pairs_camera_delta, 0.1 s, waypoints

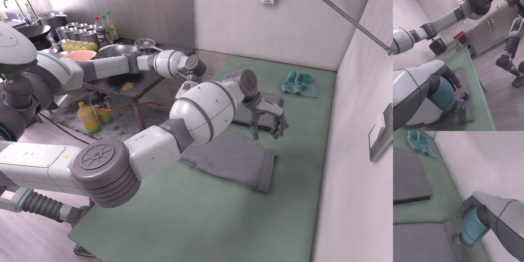R 260 11 811, 8 84 54, 98 -17 11, 50, tips 21 23 153, 30 93 154, 6 93 154. L -66 -72 1050, -3 89 46, 31 -43 85, 33, tips 21 -32 153, 30 -86 154, 6 -85 154. Base. Camera 697, -5 -73 -68

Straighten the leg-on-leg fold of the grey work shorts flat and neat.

R: position x=+0 y=+0 z=+0 rotation rx=-0.4 ry=-0.3 rz=-0.2 grip=+1 thumb thumb_x=+0 thumb_y=+0 thumb_z=+0 index index_x=+0 index_y=+0 index_z=+0 middle middle_x=+0 middle_y=+0 middle_z=+0 | L: position x=+1 y=-2 z=+3 rotation rx=-0.1 ry=+0.0 rz=+0.0 grip=-6 thumb thumb_x=+0 thumb_y=-3 thumb_z=+0 index index_x=+0 index_y=+4 index_z=+0 middle middle_x=+0 middle_y=+5 middle_z=+0 | base forward=+0 left=+0 turn_left=+0.0
